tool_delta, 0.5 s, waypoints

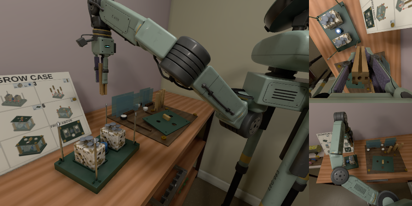R -192 124 567, 0 100 1, -65 -1 76, 22. Base. Camera 395, 4 34 94, 99 -11 0

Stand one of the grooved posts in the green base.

R662406495500501452489 B500500500
